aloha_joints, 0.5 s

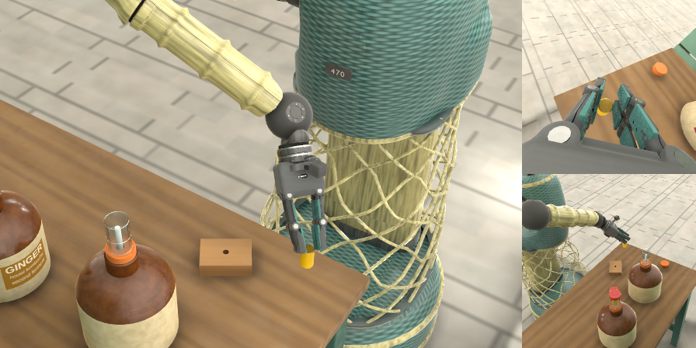R joints 117 21 58 132 39 46 95, 587 143 881, 51 50 -70, 70 -72 0, 24. Torso joints 537. Camera 1518 571 1970, -64 -37 -67, -51 86 2
[2.049, 0.366, 1.014, 2.309, 0.688, 0.804, 1.659, 0.22, 0.537]

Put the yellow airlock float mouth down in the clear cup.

[2.240, 0.469, 0.965, 2.261, 0.926, 0.745, 1.585, 0.17, 0.536]
